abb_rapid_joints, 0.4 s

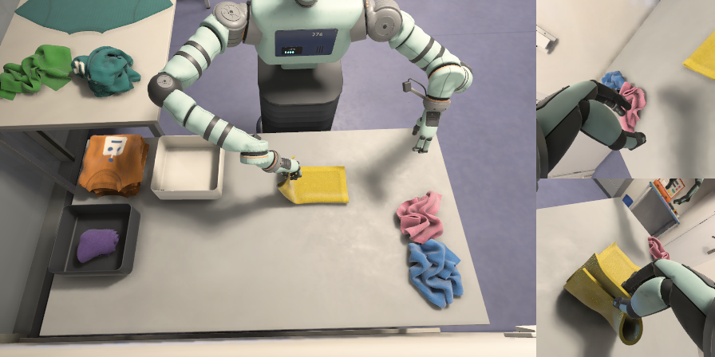R joints 94 57 -88 101 127 -47 -27, 496 -62 852, 0 1 -100, 1 100 1, 1, tips 13 34 103, 17 48 105, 3 48 104. L joints 35 60 8 130 113 -135 87, 446 310 961, -9 0 -100, -99 8 9, 39, tips 13 -14 104, 18 -65 105, 3 -65 105. Torso joints 176. Base. Camera 948 -107 1797, -42 -2 -91, 2 100 -3
T_ROB_R: MoveAbsJ [94.0,57.1,-88.1,101.0,127.1,-47.4,-27.1], vmax, fine, tool0;
T_ROB_R: g_MoveTo 1.3;
T_ROB_R: Set_thumb [13.4,34.3,102.9];
T_ROB_R: Set_index [17.0,48.3,104.9];
T_ROB_R: Set_middle [3.1,48.1,104.3];
T_ROB_L: MoveAbsJ [34.6,60.4,8.3,130.5,113.1,-134.9,86.6], vmax, fine, tool0;
T_ROB_L: g_MoveTo 39.0;
T_ROB_L: Set_thumb [12.7,-13.6,104.4];
T_ROB_L: Set_index [17.6,-65.1,105.3];
T_ROB_L: Set_middle [3.0,-65.2,105.1];
Set_torso [175.8];
Set_base [0.0,0.0,0.0];

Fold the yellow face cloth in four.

T_ROB_R: MoveAbsJ [102.4,49.0,-92.2,97.7,124.5,-51.8,-15.1], vmax, fine, tool0;
T_ROB_R: g_MoveTo 0.0;
T_ROB_R: Set_thumb [14.4,45.4,98.6];
T_ROB_R: Set_index [16.7,39.5,101.7];
T_ROB_R: Set_middle [3.4,43.8,102.4];
T_ROB_L: MoveAbsJ [34.6,60.4,8.4,130.5,113.1,-134.9,86.5], vmax, fine, tool0;
T_ROB_L: g_MoveTo 38.9;
T_ROB_L: Set_thumb [12.8,-13.4,104.4];
T_ROB_L: Set_index [17.6,-65.8,105.3];
T_ROB_L: Set_middle [3.0,-65.3,105.0];
Set_base [0.1,0.0,0.0];
